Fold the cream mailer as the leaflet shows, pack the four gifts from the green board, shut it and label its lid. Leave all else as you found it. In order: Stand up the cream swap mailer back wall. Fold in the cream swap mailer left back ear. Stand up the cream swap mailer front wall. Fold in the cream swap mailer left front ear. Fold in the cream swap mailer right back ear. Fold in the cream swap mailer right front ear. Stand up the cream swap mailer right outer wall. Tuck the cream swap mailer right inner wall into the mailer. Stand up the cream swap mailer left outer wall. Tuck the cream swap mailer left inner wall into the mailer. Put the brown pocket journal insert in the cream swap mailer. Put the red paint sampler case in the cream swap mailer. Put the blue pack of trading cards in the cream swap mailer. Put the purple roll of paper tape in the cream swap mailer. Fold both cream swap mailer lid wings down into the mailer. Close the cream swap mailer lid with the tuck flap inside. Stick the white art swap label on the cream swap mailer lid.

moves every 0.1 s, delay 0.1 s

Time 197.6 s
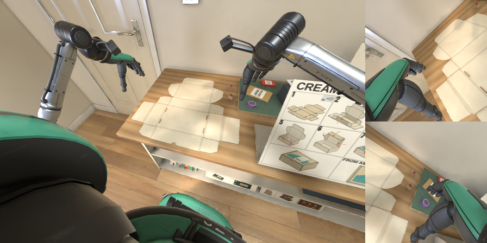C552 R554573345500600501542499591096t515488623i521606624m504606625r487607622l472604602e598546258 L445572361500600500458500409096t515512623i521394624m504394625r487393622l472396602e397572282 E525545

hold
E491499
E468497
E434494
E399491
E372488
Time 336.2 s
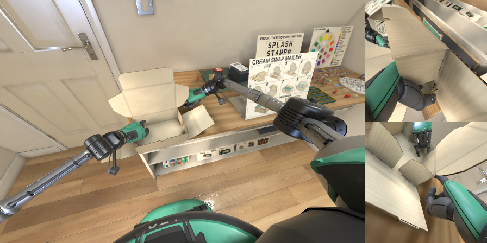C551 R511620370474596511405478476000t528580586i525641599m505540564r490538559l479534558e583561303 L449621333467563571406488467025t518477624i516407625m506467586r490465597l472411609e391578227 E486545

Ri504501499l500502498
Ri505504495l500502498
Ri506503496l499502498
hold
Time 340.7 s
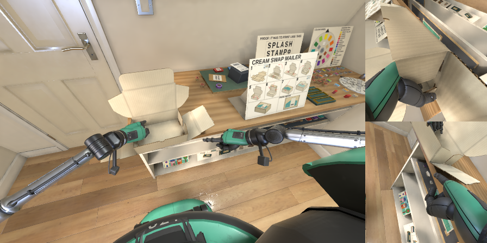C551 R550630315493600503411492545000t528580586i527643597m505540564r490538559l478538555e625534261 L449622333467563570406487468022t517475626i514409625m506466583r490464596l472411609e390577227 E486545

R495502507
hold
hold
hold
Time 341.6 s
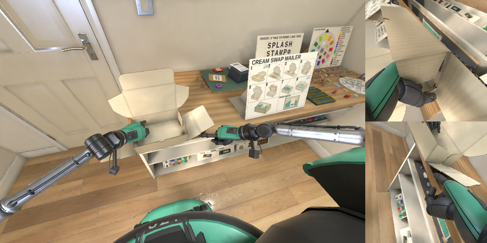C551 R545629323492600504409491540000t528580586i527643597m505540564r490538559l478538555e623538266 L449622333467563570406487468022t517475626i514409625m506466583r490464596l472411609e390577227 E486545

R485479523500481499500
R484478521500479498500i499502498
R481480519499479497500i499503495
R478482519499479496500
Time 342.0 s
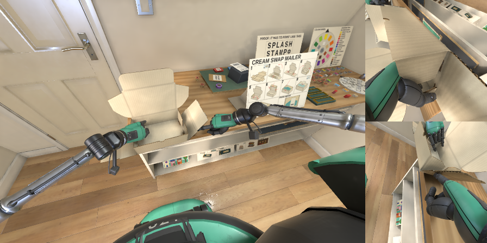C551 R538620332494600501401494510000t528580586i526643597m505540564r490538559l478538555e619541275 L449622333467563570406487468022t517475626i514409625m506466583r490464596l472411609e390577227 E486545

R477483520499480497500
R479481522500481498500
R484477525500485499500i501503497
R489474526500488500500i502500501
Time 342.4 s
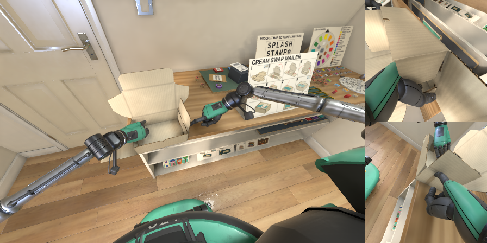C551 R532613340496600500401496488000t528580586i526644595m505540564r490538559l478538555e611545286 L449622333467563570406487468022t517475626i514409625m506466583r490464596l472411609e390577227 E486545

R492476524500490500500i502497504e483497521
R493479521500491500500i501496505
R496488513i500497504
R498496506i498500501
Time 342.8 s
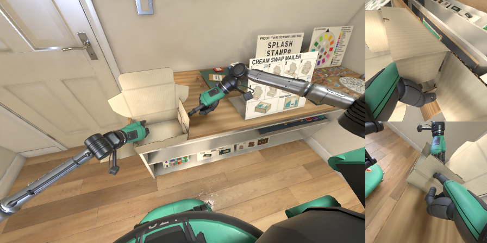C551 R530604347496600500403496476000t528580586i528641600m505540564r490538559l478538555e605544293 L449621333467563570406487468022t517475626i514409625m506466583r490464596l472411609e391577227 E486545

Ri497503497
Ri496505494
Ri496504495
Ri498504495
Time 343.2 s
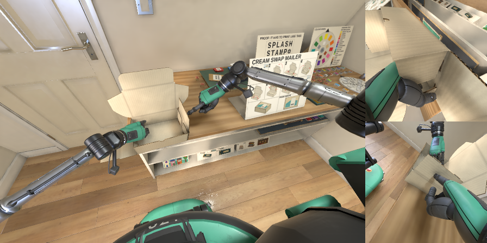C551 R530604347496600500403496476000t528580586i524643597m505540564r490538559l478538555e605544293 L449621333467563570406487468022t517475626i514409625m506466583r490464596l472411609e390577227 E486545

Ri501504495
R494498500500499502500t493463532i498450527m500505536r500502534l501498526
R484494498501499508500t490443538i497410524m499536561r497539562l497521551
R475491496501499513500t490446532i496411515m498539555r496542557l493543551
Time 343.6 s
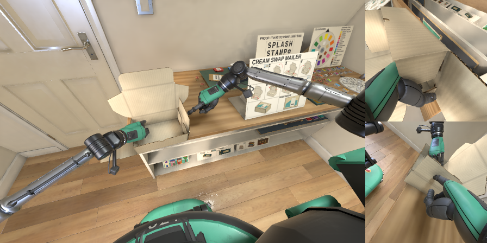C551 R525602347489599501404490475009t521543618i521581625m505553612r488549608l477541593e605545293 L449621333467563570406487468022t517475626i514409625m506466583r490464596l472411609e390577227 E486545

R470489496502499516500t493463512r498540529l493545530
R467488496503499517500t496481503i500493499m500515505l498524506
R466489495505499517500i501519506m500508502r501505501l500510500
R468492496509500513500i501524506m500507501
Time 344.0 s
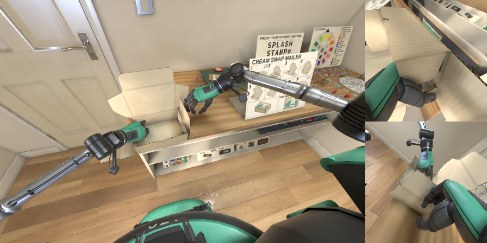C551 R512597344467594505409470472041t516516624i521565623m504578625r488578621l473579609e605548292 L449621333467563570406487468022t517475626i514409625m506466583r490464596l472411609e390577227 E486545

R472496497514503507500i501519504
R475501497518505502500
R477506497520506500500e505495496
R479513497521505500500i500503500m500500501
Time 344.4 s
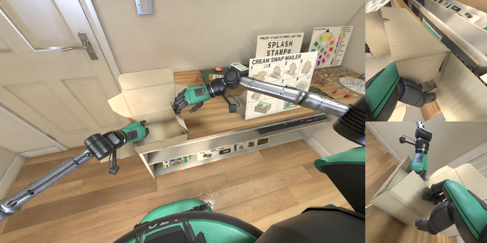C551 R503597344465590527408473471049t515515624i521575625m504583625r488579622l473581609e607548291 L449621333467563570406487468022t517475626i514409625m506466583r490464596l472411609e390577227 E486545

R481520499521505501500i500505500m500497500
R485527499519505501500m500496500
R490528501517504501500i500505500
R495522500512502501500
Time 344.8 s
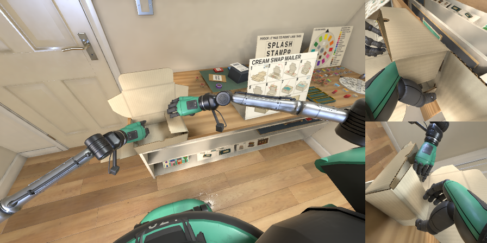C551 R498606344467578552407480471049t515515624i521579625m504579626r488579622l473581609e607550290 L449622333467563570406487468022t517475626i514409625m506466583r490464596l472411609e391578227 E486545

R498512501506501500500
hold
Ri500500501
R499501501500500500500
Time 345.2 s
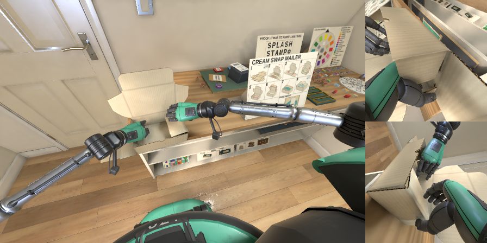C551 R497608344467575557406481471050t515515624i521581625m504579626r488579622l473581609e606551290 L449622333467563570406487468022t517475626i514409625m506466583r490464596l472411609e391578227 E486545

Ri500499501
Ri500498500
R500502502t500503500i500498500m500496500r500497500l500498500
R499506502503500498500t500508500i500492499m500491499r500492500l500493500
R498511502507499497500t500512500i501488500m500487500r500488500l500489500
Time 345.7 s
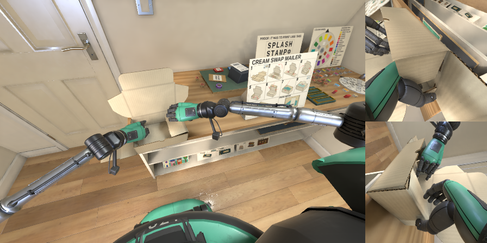C551 R497609344467574558406482470045t515517624i520580626m504575626r488576622l473579609e606551290 L449622333467563570406487468022t517475626i514409625m506466583r490464596l472411609e391578227 E486545

R498513501508499497500t500504500i501488500m500487500r500488500l500489500
R499513501508500498500t501498500m500495500r500495500l500490500
R500512501507501497500t501502500i500496499r500496500l500495500
R501511501507501497500t502515497i500494498m500499499l500497500
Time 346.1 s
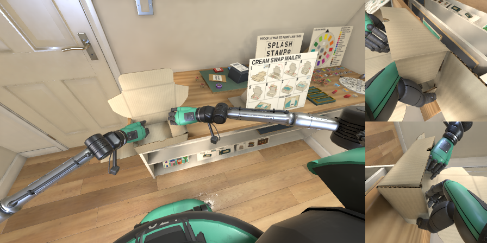C551 R497613345470568567406489468034t515519625i521570626m504565625r488565622l472566610e606555288 L449622333467563570406487468022t517475626i514409625m506466583r490464596l472411609e391578227 E486545

R502509502507500495500t502526494i499488497m500495498
R502508502507500495500t504532490i499484495m500493497
R501506501506500495500t505527492i500485496
R499504501506500496500t506526491i500485495m501494498r500496500l500496500
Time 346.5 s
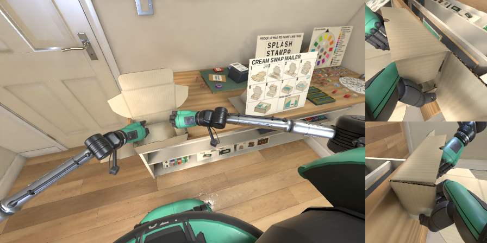C551 R499615346474563573405497468015t512531622i520562623m504560623r488564622l472566610e606559286 L449622333467563570406487468022t517475626i514410625m506466583r490464596l472411609e390577227 E486545

R498504501505501495500i500488497m501494499
R499505503503503494500t506523492i499487497m500493499r500495500l500496500
R500505504502503494500
R501504504501502494500t505521493i500489496m500495498
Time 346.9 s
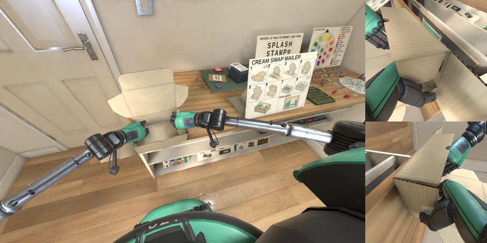C551 R499615346480560577405506471014t513531623i520562624m504558624r488559622l472561609e606562285 L449622333467563570406487467022t517475626i514409625m506466583r490464596l472411609e391578228 E486545

R501503504501501495500t505517495i500493498m501497499
R501502504500501496500t505513496i501494498
Rt504510497i500496499m500498499
R501503504t503508498
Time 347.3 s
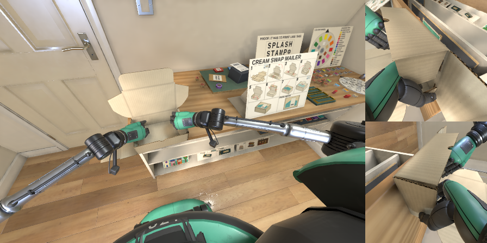C551 R500615346483561577405510471015t515531623i520563624m504559624r488558622l472561609e605562285 L449622333467563570406487468022t517475626i514409625m506466583r490464596l472411609e391578227 E486545

Rt502507498
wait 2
R500503503t503516495i500490497m500496498
R498503503t504523492i500487496m500494498
R498502503500500501500t504524491i500487496m500493497
R500501503499500502500t504526491i500486496m501492498r500498500l500498500
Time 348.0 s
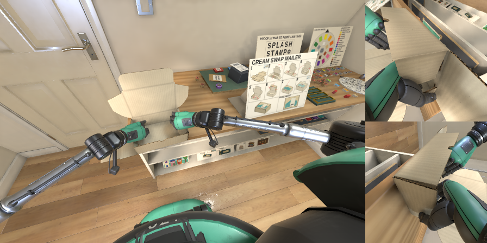C551 R499615346483561578405510471014t515531623i521562624m504558623r488558622l472561609e605562285 L449622333467563570406487468022t517475626i514410625m506466583r490464596l472411609e391578227 E486545

R501501503499500503500t504527490l500497500
R501501503499501503500i499485496m501491497r500497500
Ri499485495
hold
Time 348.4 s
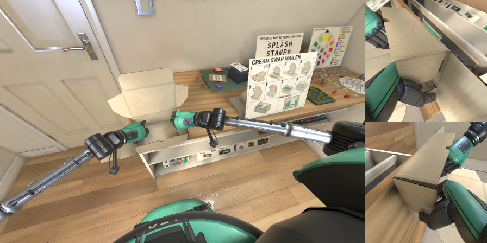C551 R500615346480561577404505471013t515532624i521562625m504558624r488556622l472558609e606562285 L449622333467563570406487468022t517475626i514409625m506466583r490464596l472411609e391578227 E486545

hold
Rt503519494i499489497m500493497
Rt501506498i500497499m500498499
Rt500499500i500501500m500501500r500501500l500501500
Rt500499500i500501500m500502500r500502500l500502500
Rt500498500i500502500m500502500r500503500l500503500
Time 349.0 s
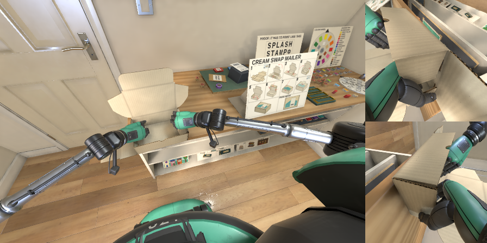C551 R500615346480561577404505472016t514530624i521563625m504559624r488556622l472559609e606562285 L449622333467563570406487468022t517475626i514409625m506466583r490464596l472411609e391578227 E486545

Rt500498500i500502500m500503500r500503500l500503500
Rt500495500i500505500m500507500r500507500l500507500
Rt501497500i500505500m500509500r500508500l500508500
R499501502i500504500m500507501r500509500l500508500
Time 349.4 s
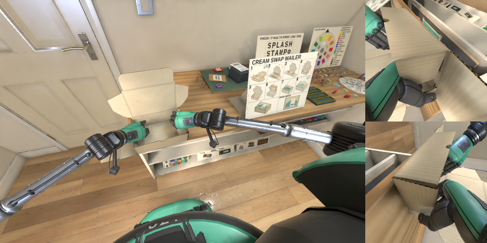C551 R500615346481561577404505472026t515526624i521569625m504566624r488563622l472566610e606562284 L449622333467563570406487468022t517475626i514409625m506466583r490464596l472411609e391578227 E486545

R499501502i500502500m500502501
R499503502500500499500
R497508500501500496500t500500501
R495512500502500493500i500499500
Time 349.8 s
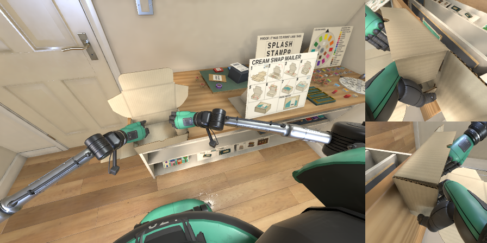C551 R499616346482561577404507472029t515526624i521572625m504568625r488568622l472570610e605563285 L449622333467563570406487468022t517475626i514409625m506466583r490464596l472411609e391578227 E486545

R496510500i500498500
Rt500502500i500499500m500499500r500498500l500498500
R499504501500500499500t501507498i500497499m500498499r500496500l500496500
R498503501t501508498i500496499
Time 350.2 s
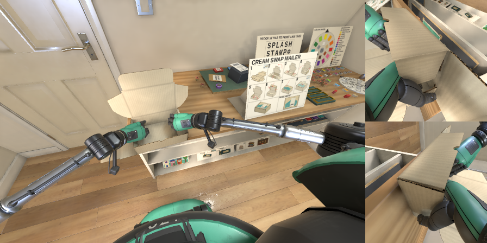C551 R499618346484561578405512471027t515527624i521572625m504567625r488567622l472568610e604564286 L449622333467563570406487467022t517475626i514410625m506466583r490464596l472411609e390578227 E486545

R498501501501501498500t501505499
R498500501502501497500
Rt501504499
hold
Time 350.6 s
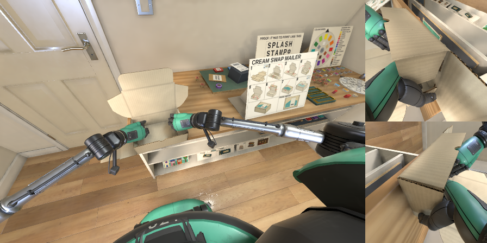C551 R499618346486561578405515471024t515529624i521571625m504566625r488564622l472566610e603564286 L449622333467563570406487468022t517475626i514410625m506466583r490464596l472411609e390577227 E486545

Rt500503499
Rt500502500
hold
R498500501t501510498i500493499m500497500
R500500501t502521493i500487497m500495498
R500500502500501499500t502526490i500484496m500493498
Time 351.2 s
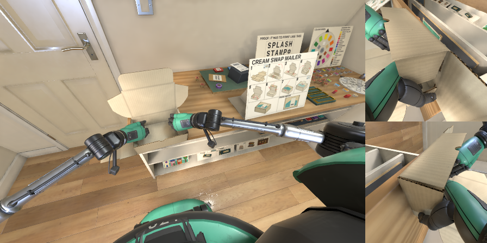C551 R499618346486560578405515471020t516532623i521569625m504564624r488564622l472566610e604564286 L449622333467563570406487468022t517475626i514410625m506466583r490464596l472411609e390578227 E486545

hold
R499500501500500501500t502524490i500483495m501493498r500498500l500498500
R499499500500500503500t502524490r500497500
R499499501499500504500t502525490m501493498l500497500
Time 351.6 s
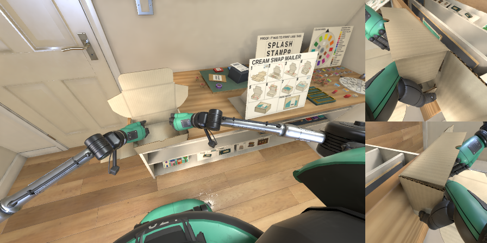C551 R500617346485560578405513472014t516534623i521566625m504562624r488562622l472565610e604563286 L449622333467563570406487468022t517475626i514410625m506466583r490464596l472411609e390577227 E486545

R499498501498500505500m500493498
R499498501498500505500
R499497500499500505500i499486496m500492498r500498500l501498500
R498497500499500505500t502523490m500492497
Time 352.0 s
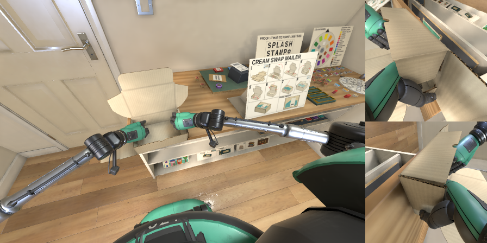C551 R500617347482561577404507472009t515537622i521563624m504561624r488561622l472563610e605563285 L449622333467563570406487468022t517475626i514410625m506466583r490464596l472411609e390577227 E486545

R498497500498500505500m500492497
R498497500498500504500t503523491m500492497r500498500l500498500
Rt503522491m500492497
Rm501491497r500495498l500498500
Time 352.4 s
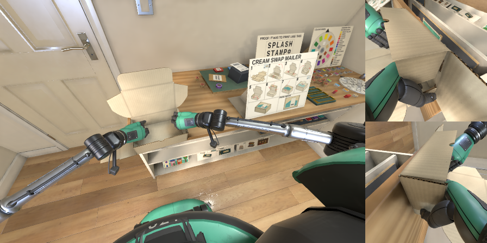C551 R501617347479562576404503472004t515539622i521559623m504559625r488559622l473560610e606562284 L449622333467563570406487468022t517475626i514410625m506466583r490464596l472411609e390577227 E486545

Rt503522490i499491497m501490496 Li503498500
R497498500t503523490r500495498l500498500
hold
Ri500491497
R497499500t503522491i500492498 L496510500t500496500i502499501r501503498
R498503500501500500500t502519492i500494498m500492496 L496509500t500499500i501500500r500501499
R498507500501501498500t502516494i500495499m500492497r501497499 L496508500t500501500i500499500r500499500l500499500
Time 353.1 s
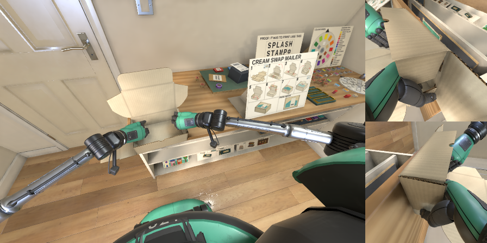C551 R501617347480561576404503472004t515539623i520558624m504558624r487558622l472558610e606562284 L449622333467563570406487468022t517476627i514410625m506466583r490464596l472411609e390577227 E486545

R499510500501501497500t502515495i500496499m500493497 Lt500501500i500498500m500499501l500498499
R500514501501502496500t503514495 Lt500502499i500497500m500498501r500498501
R501518501501502496500t504514495i500497499r500498499 Lt500502500i501497500m500497502l500497499
R501519502500502496500i500496498m500497499 Lt500507498i502493500m499490517r497483514l500492497
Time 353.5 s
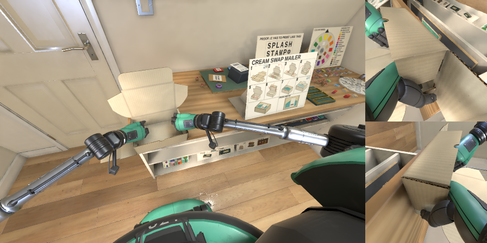C551 R501619347483560578404508474005t512538623i520558624m504558624r488558621l472558610e605565284 L448622333466564569407486467027t517478626i512408624m506465584r490463596l472411609e391577228 E486545

R502519502500501497500 Lt499517498i504490501m499478529r497470521l500488495
Rt505514495 Lt498523497i508487500m498462534r497460521l500491496
Lt498526496i509487498m499455525r498467513l501496498
Lt498521496i510487496m499466513r499474505l501496498
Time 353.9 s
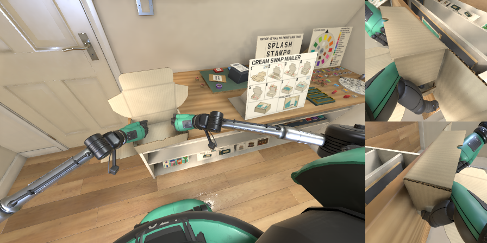C551 R501620347486562577404510474005t511537623i520558623m504558624r488557621l472558610e605565285 L448622333466563570407487466077t515504623i514401625m504423622r486420621l472400605e391578228 E486545

Rt505514495i500497499 Lt501514497i511487496m500483504r501485501l501496497
Lt501505499i511490497m500489501r501489500l500496498
Lt502501500i511493498m501492501r501493500
R502513503t504510497i500498500m500498500 Lt501496501i512495499
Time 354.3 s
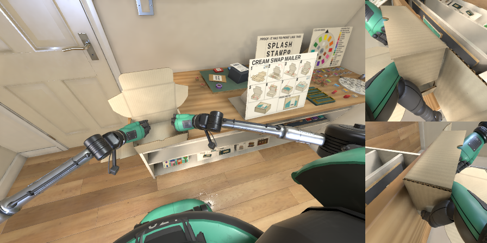C551 R501620347486563577404510474005t511537623i520558623m504558624r488557621l472558610e604565285 L448621334466562571407488466095t516512621i516396623m503408625r487406622l472396603e391578227 E486545

R501508503502498502500t501503499i500499500m500499500r500499500 Lt499494502i512497500l500499500
R500503503502496503500t500499500i500501500m500501500r500501500l500501500 Lt499492503i508507503m500501501l500505503
R499498503502495504500t500499500m500502500r500502500l500502500 Lt499489503i505507502m500502500r500505500l501509505
R499494503502496505500t501499500i500503500m500503500r500503500l500503500 Lt500486503i505509502m500504500l501511505
